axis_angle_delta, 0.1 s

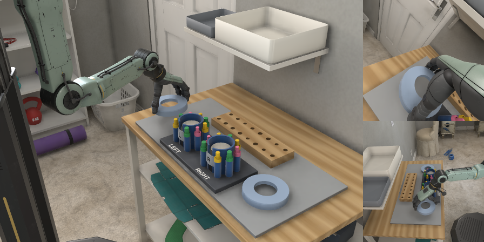R 430 306 104, 0 0 -100, 77 64 0, 115, tips 19 -22 143, 28 132 144, 5 132 149, -16 128 145. Base. Camera 259 -1115 857, 13 85 -51, 98 -17 -4

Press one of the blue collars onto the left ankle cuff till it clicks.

position: 1.4 -3.7 4.5; rotation: 0.00 0.00 -1.00 2.5; thumb: -0.6 3.2 0.4; index: -0.2 -1.7 0.4; middle: 0.2 -3.1 0.2; ring: 0.1 -1.0 0.2
